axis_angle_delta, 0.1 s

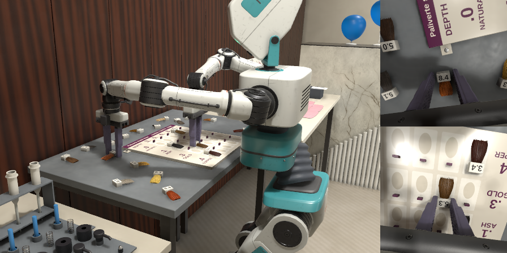R 354 17 20, 0 0 -100, 6 100 0, 29. L 599 242 8, 0 0 -100, -99 13 0, 43. Base. Camera -259 1323 524, 42 -86 -29, -90 -44 1

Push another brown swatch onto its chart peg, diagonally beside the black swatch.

right position: 0.0 0.0 0.1; gripper: 4.3
left position: 0.0 0.0 0.0; gripper: 1.6
base: 0.0 0.0 0.0
